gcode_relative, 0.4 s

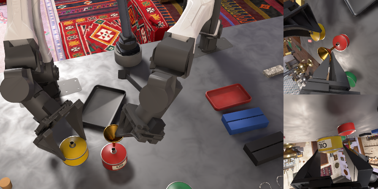R 361 -289 884, 71 43 -55, -52 86 1, 69. L 388 -174 914, 7 -59 -80, 3 80 -59, 5. Camera 827 -306 1519, -64 28 -72, 40 92 0

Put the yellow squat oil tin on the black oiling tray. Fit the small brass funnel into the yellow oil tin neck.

T1 G91 G1 X-17.7 Y66.9 Z29.3 A-0.3 B-0.3 C11.8 S58.9
T2 G91 G1 X-4.8 Y52.1 Z35.7 A-7.5 B3.2 C-5.0 S0.0
